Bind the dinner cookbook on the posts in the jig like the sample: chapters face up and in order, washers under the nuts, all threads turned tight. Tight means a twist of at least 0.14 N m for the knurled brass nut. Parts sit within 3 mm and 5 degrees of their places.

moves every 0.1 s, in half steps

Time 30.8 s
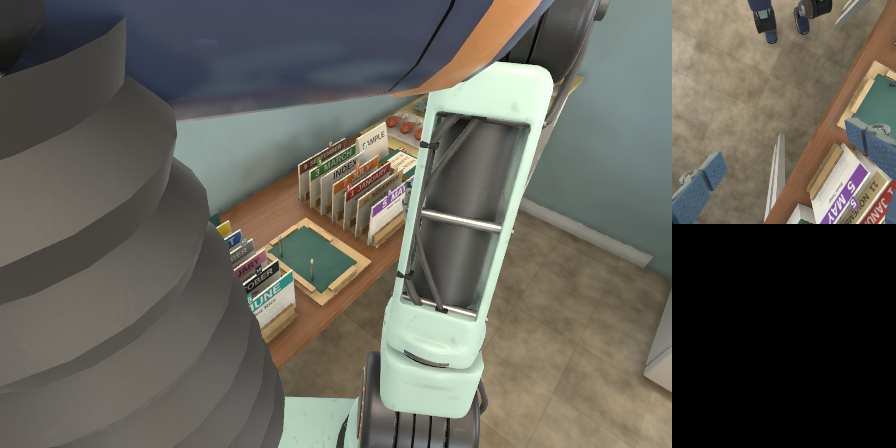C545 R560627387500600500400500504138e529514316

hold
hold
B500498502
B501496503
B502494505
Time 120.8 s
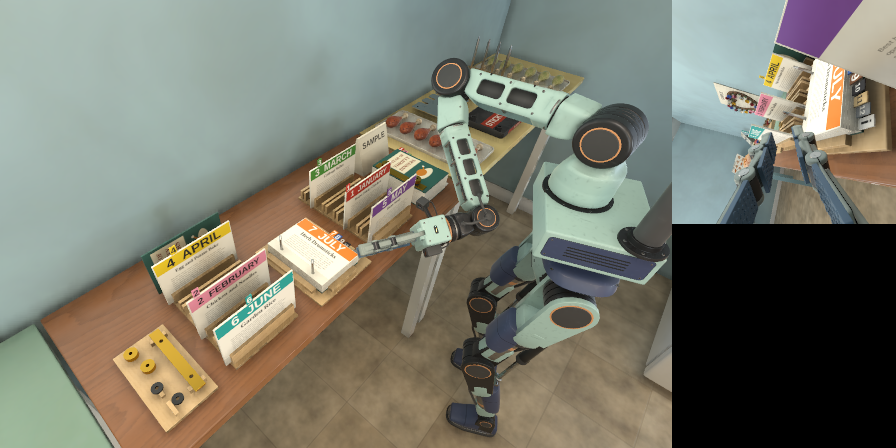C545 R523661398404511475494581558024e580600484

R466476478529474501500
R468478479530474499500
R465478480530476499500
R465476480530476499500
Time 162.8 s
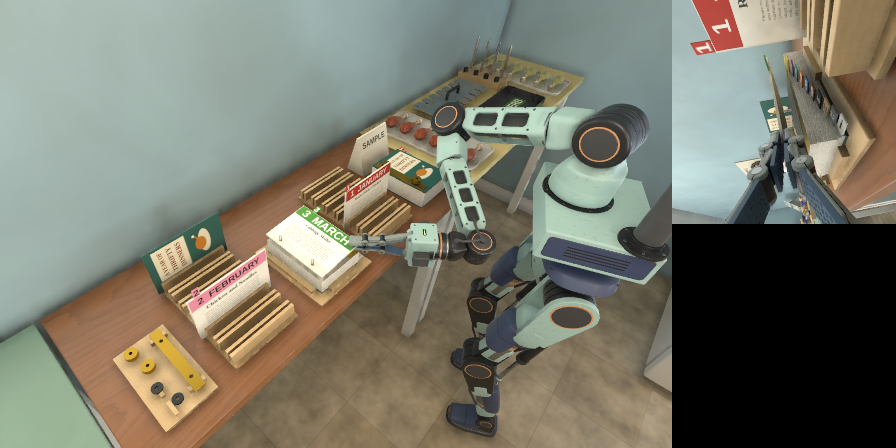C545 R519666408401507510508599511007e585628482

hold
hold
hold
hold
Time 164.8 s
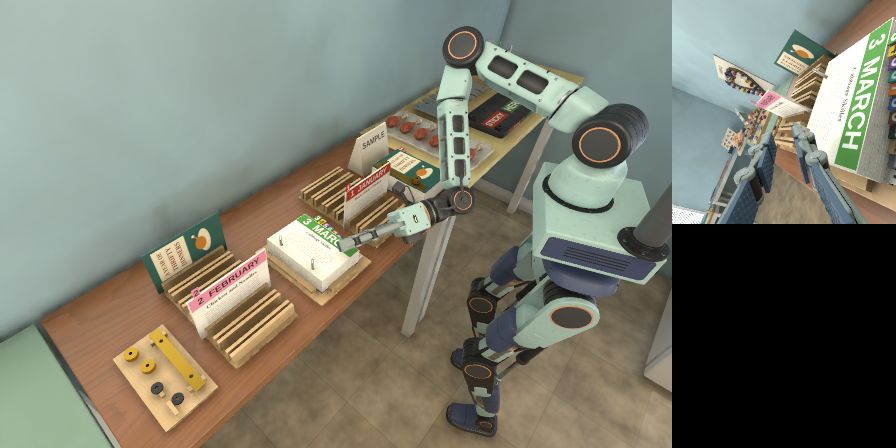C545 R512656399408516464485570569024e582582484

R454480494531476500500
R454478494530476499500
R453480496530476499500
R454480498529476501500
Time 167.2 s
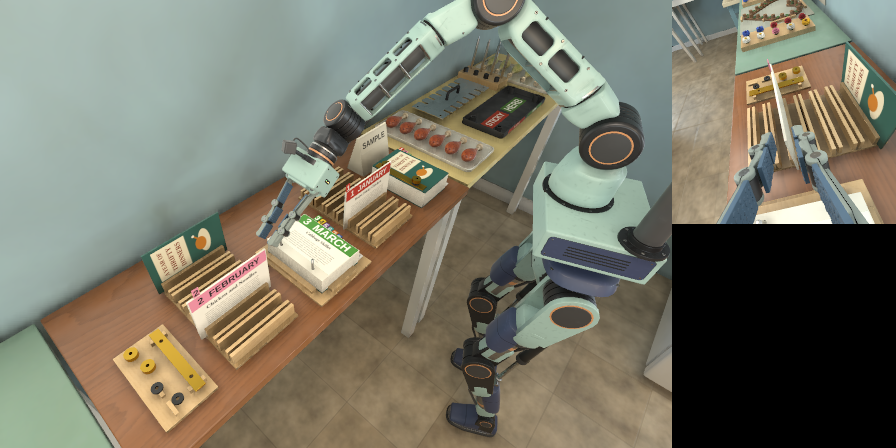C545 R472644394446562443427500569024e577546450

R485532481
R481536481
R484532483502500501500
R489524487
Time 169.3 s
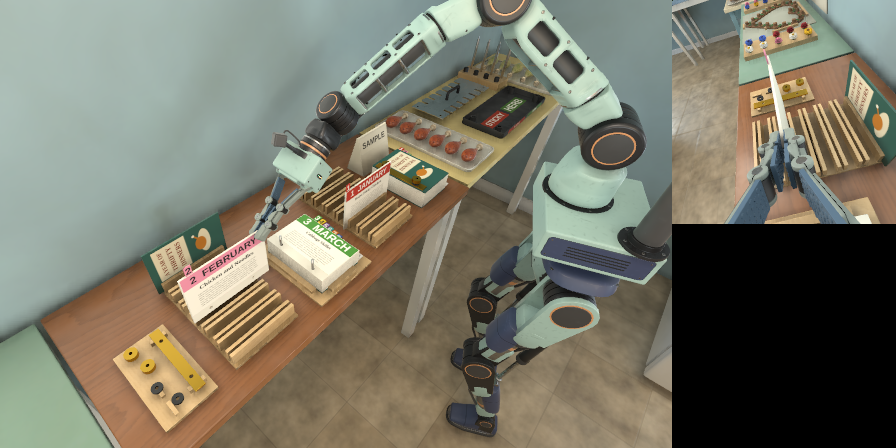C545 R469634389445561442428501570003e578543444

R520472508473518500500
R524488510470520501500
R528498510468520501500
R533502510466520500500e525554608
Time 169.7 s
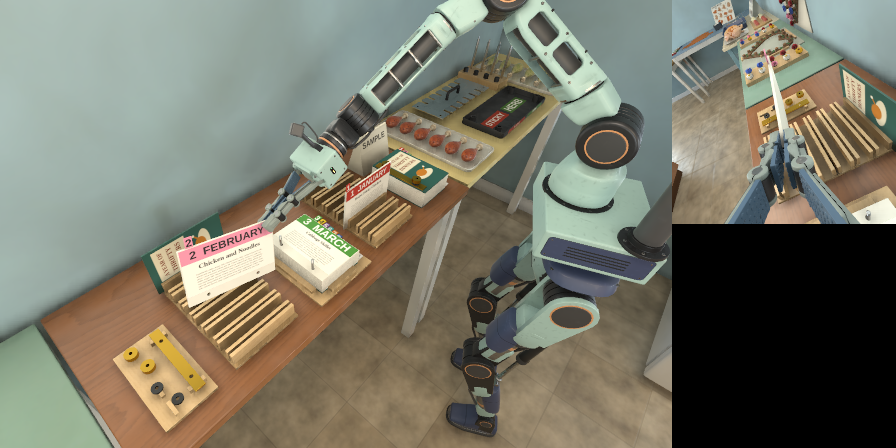C545 R474631391436548440440517578003e584546461

R536506509467518499500e522532563
R537512508469520500500e512506520
R534514508471520499500
R533518515470522498500
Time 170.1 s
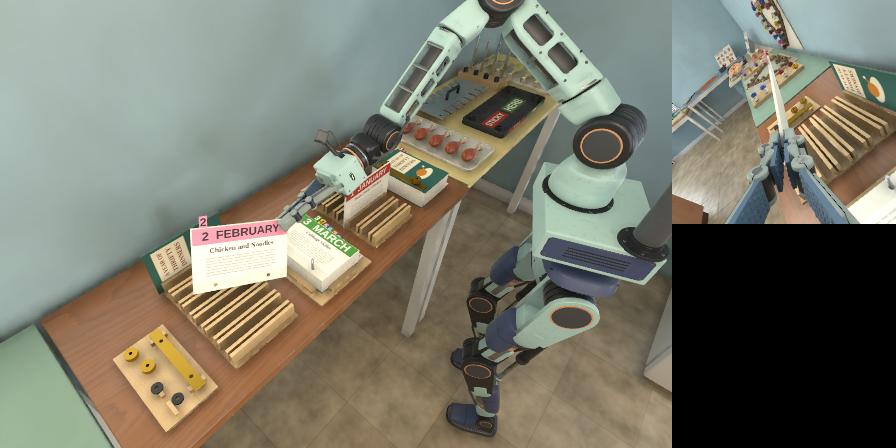C545 R482633393427535441452536580003e587550469

R535518516469522500500
R537520512469522500500
R537520512470522498500
R536520514470520498500
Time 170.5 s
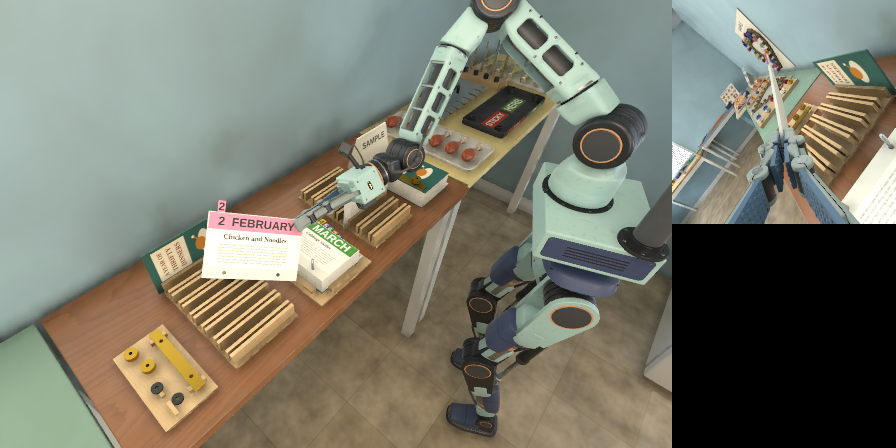C545 R489637397418522447466555576003e586554472

R536520514470520501500
R536520514469522500500
R537520512469522500500
R537518510469520500500
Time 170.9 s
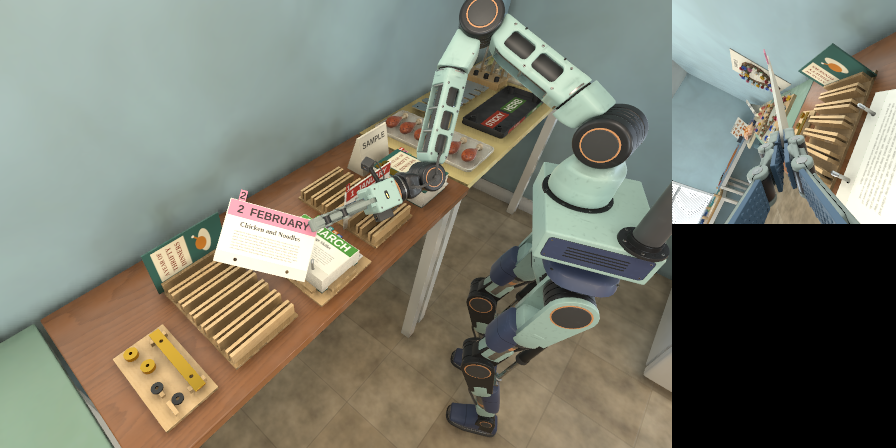C545 R497642400410512458478572566003e584565478

R537520512469520500500e494576533
R536520514469520500500
R537520512470520501500
R537522512470522501500
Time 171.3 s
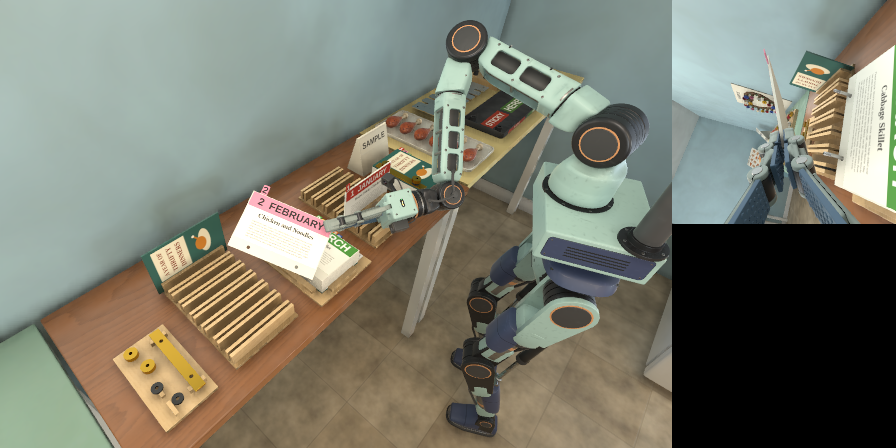C545 R505646403404504471488585551003e583581484

R537522512469522500500
R534522513469520500500
R532522512469520500500
R532522512469522500500
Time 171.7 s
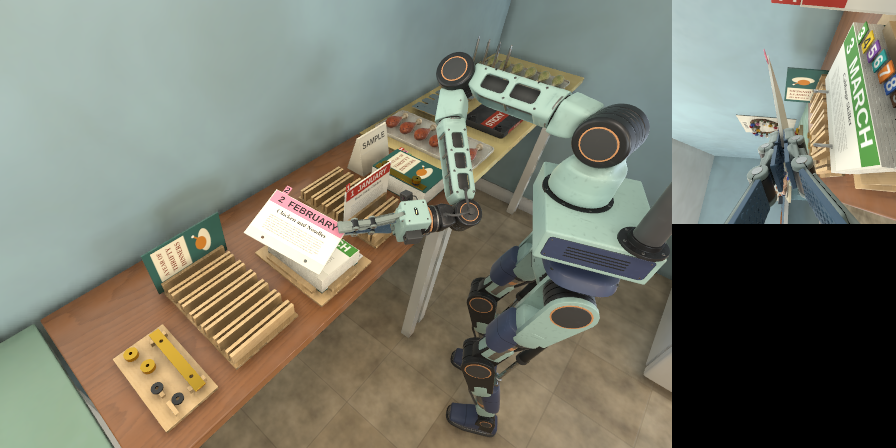C545 R513651406401499486495595531003e583600487

R530524511469522500500
R527526509470522501500
R520530508470520501500
R515532506473518500500
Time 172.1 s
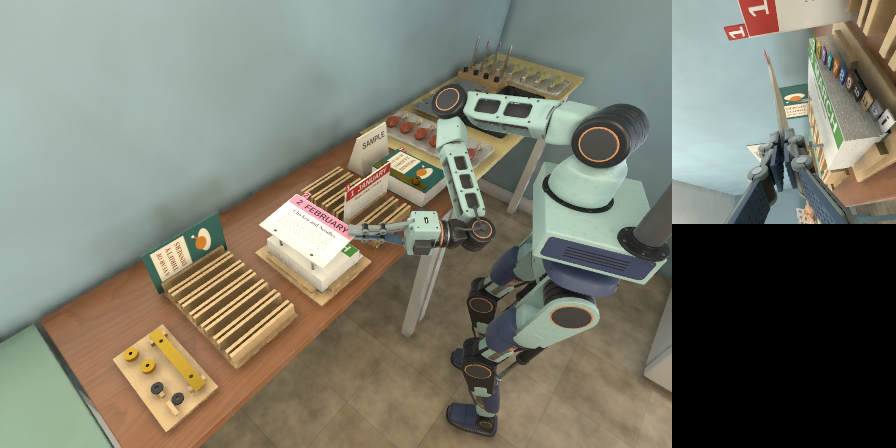C545 R519657408400499503499600509003e584620485

R507526504482512500500
R502518501493506501500
R500512500497502501500
R500506500
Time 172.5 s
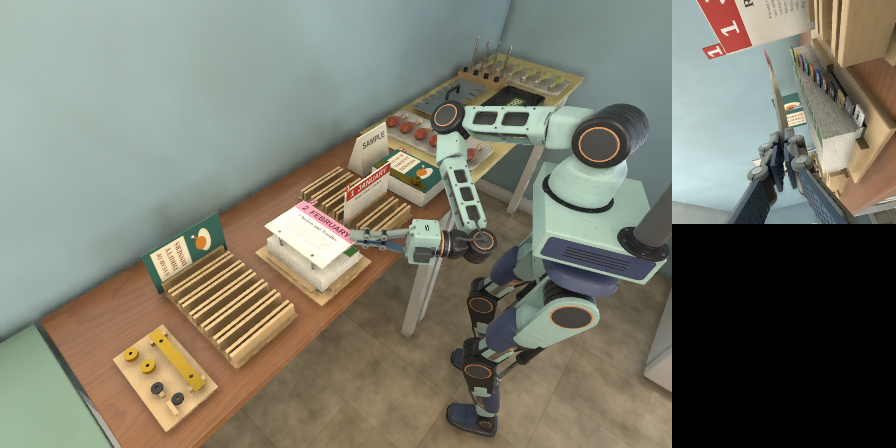C545 R520661408400499509499600500003e585628482

hold
hold
hold
R500504500
R500508500
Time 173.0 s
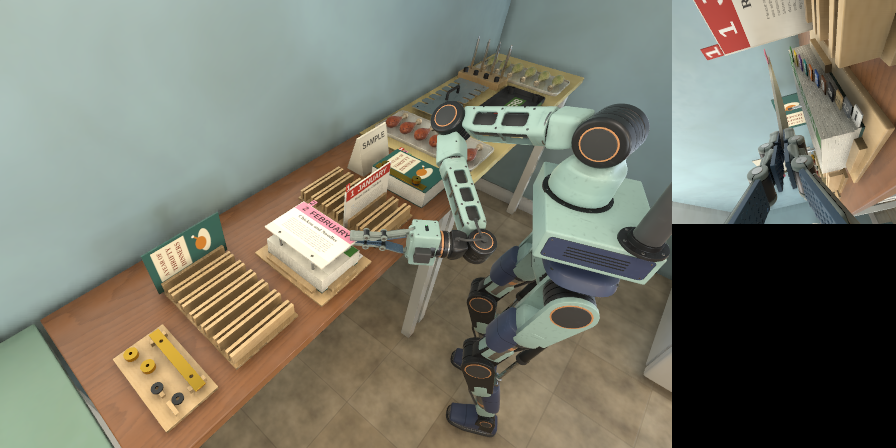C545 R520662408400499509499600500003e585628482

R501512498
R501514498
R500512500505500496500
R498508499512500490500
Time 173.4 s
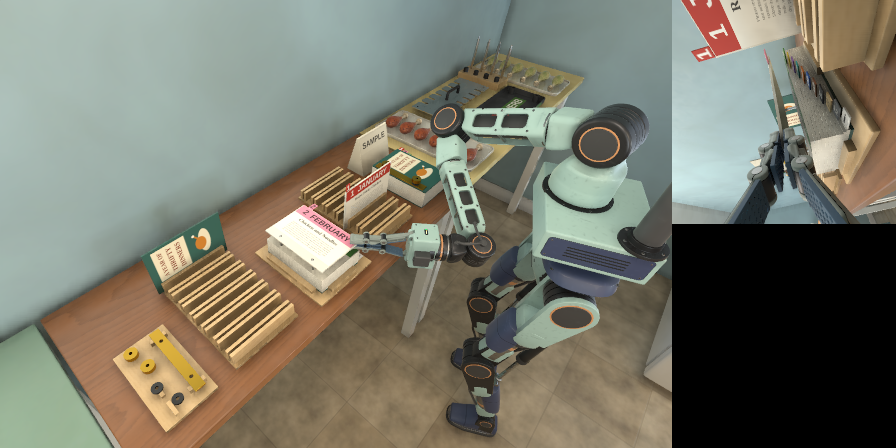C545 R520664408400500509501600502003e585629482

R498504499516500486500
R499502497516500486510
R501500498510500489507
R500500500
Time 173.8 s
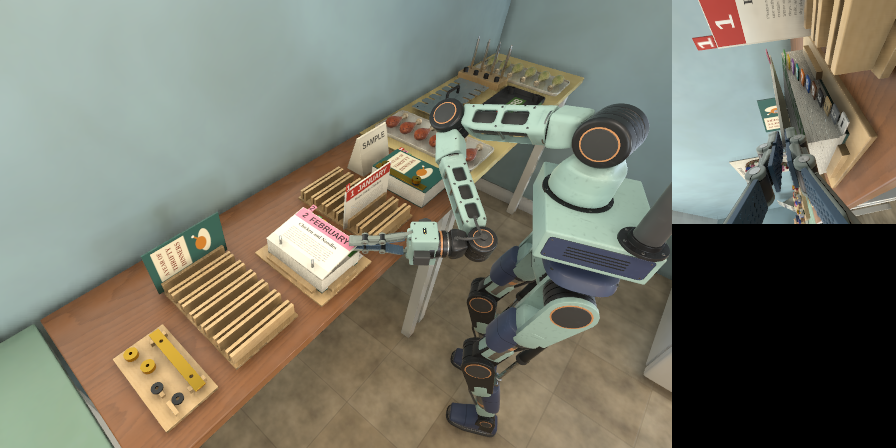C545 R520665408401509510510599512012e584625482

hold
hold
hold
R519498498
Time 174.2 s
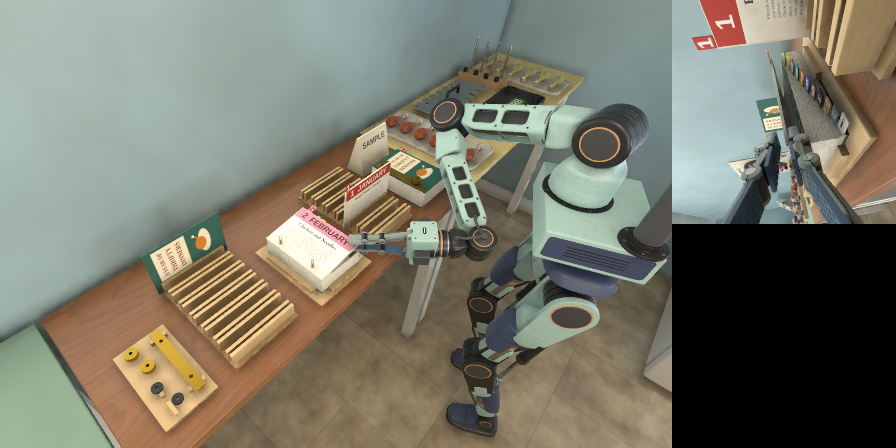C545 R520665408401509510510599512013e584625482

R538496497
R544492493504496500500
R535486493509492500500e510500507
R507480495517486502500e514480521
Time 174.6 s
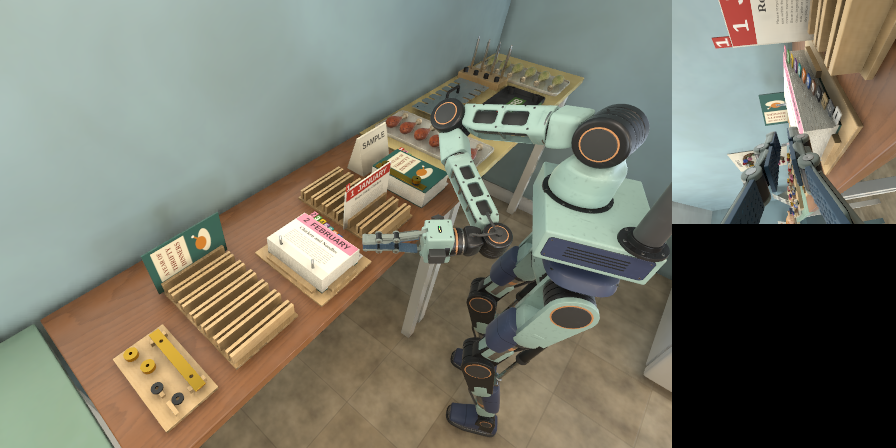C545 R528663407401509506510598517013e585626483

R480474499524480501511e509442527
R466474509529476501500
R464476522529476501500
R473480535529476501500
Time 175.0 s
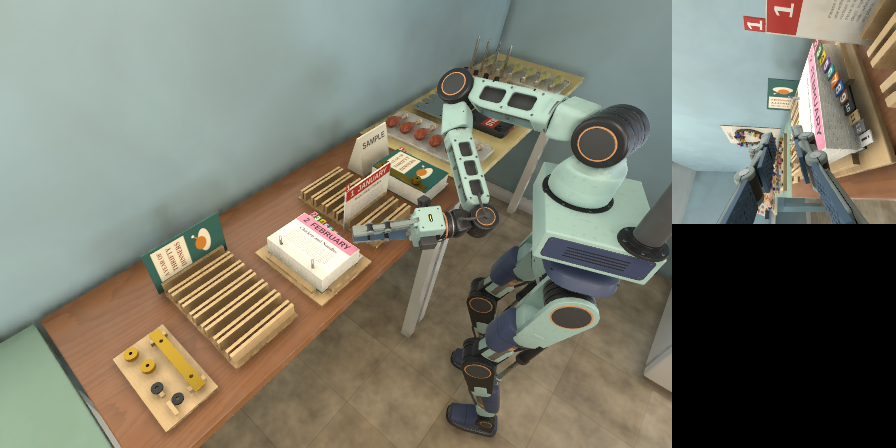C545 R521657409401508491504592538024e587609489

R483480545531474500500
R495480554531474500500
R505480556530474499500
R515478557529476501500
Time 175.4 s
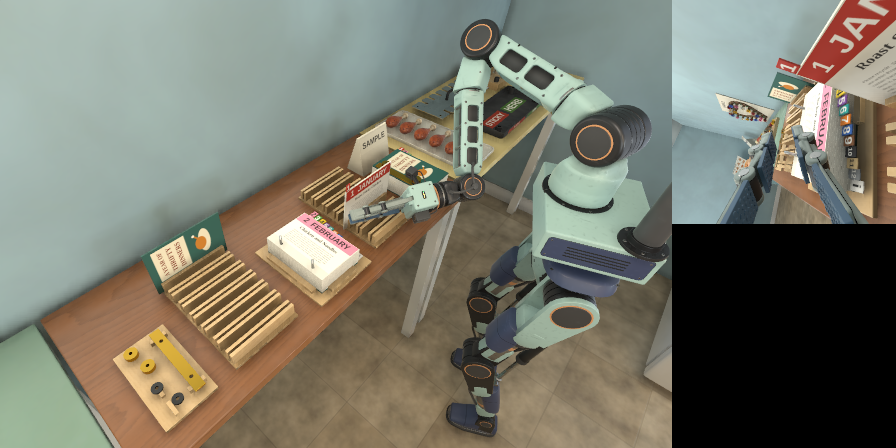C545 R521653421404512474494581558024e596581495

R523474559529476501500
R532470559530476499500
R536468557530476499500
R540466554530476502500
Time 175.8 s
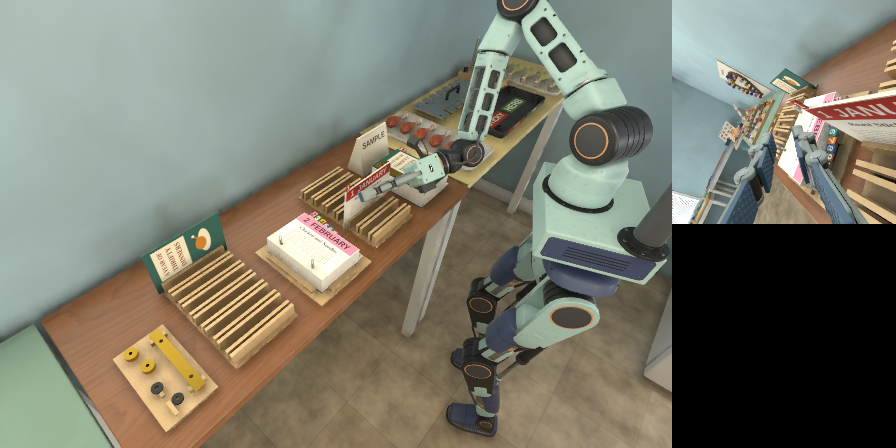C545 R528647434410519460482566573024e611557493

R540466557530476502500
R541466560529476501500
R539468559529476501500
R537470560529474501500
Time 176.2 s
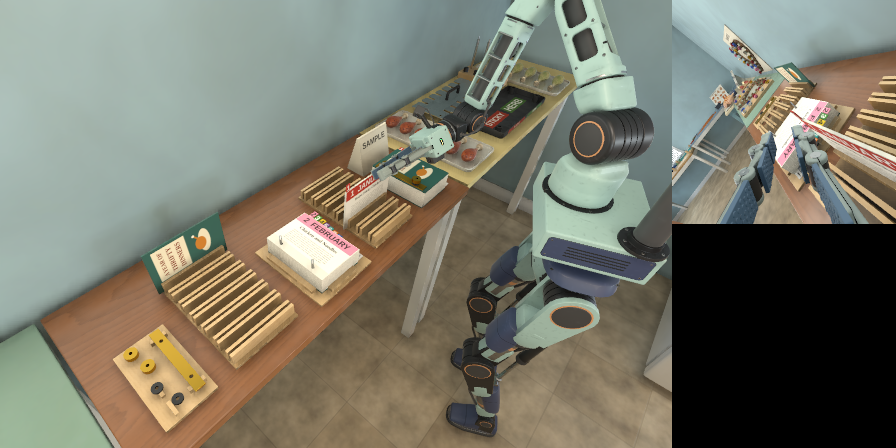C545 R537639447418529450468549581024e624539485

R533474562529474501500
R531478566530474502500
R529484567530474502500
R526490563529476501500
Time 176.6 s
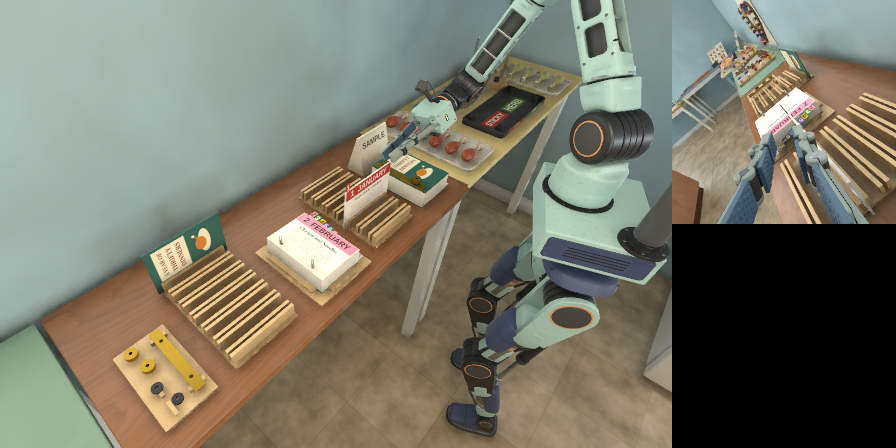C545 R544635461428540443452530582024e629531477

R522496561529476501500
R520502558529474501500
R517510554529476501500
R516518544530476502500
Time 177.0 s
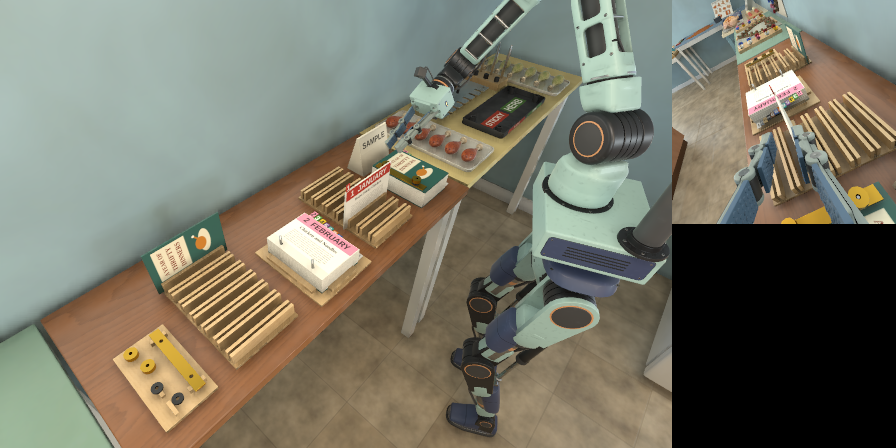C545 R548636473439553441437512577024e628530476

R515526532529476501500
R507528517522482500500
R501526507516488499500
R500518500509494500500
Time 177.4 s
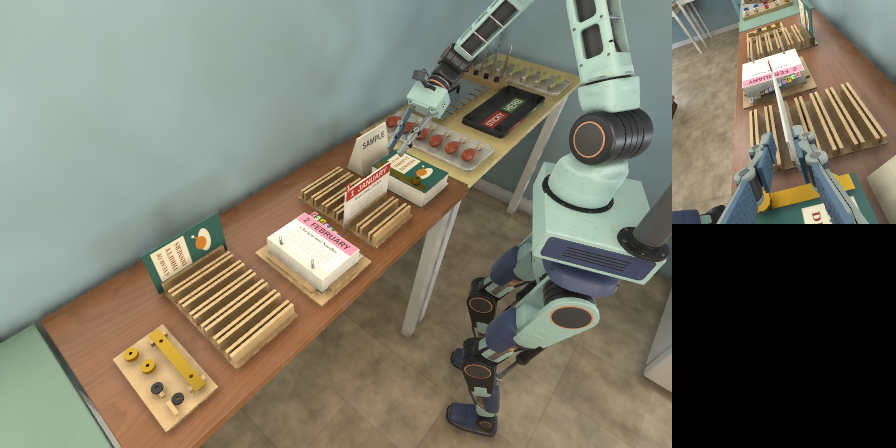C545 R550642477446561442427500569024e626531477

R498508499504498500500
R500502500
hold
R500500500
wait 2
R496508495
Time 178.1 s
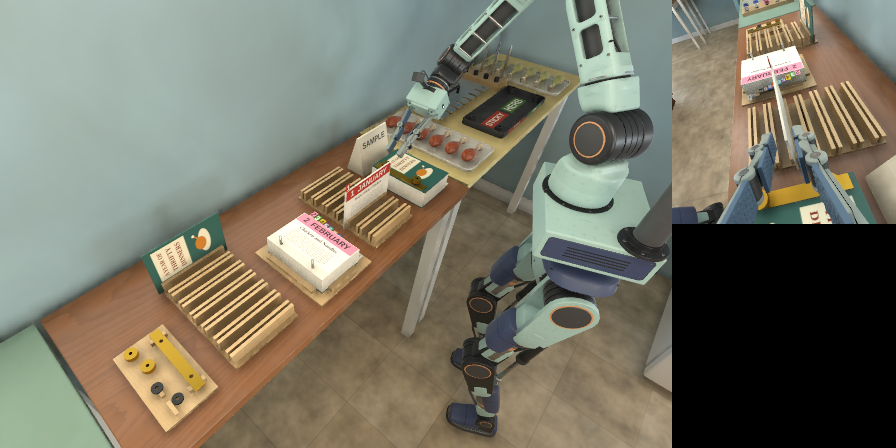C545 R550642477446562443427500569024e625531477

R490518488
R484530483
R481536481
R482532482
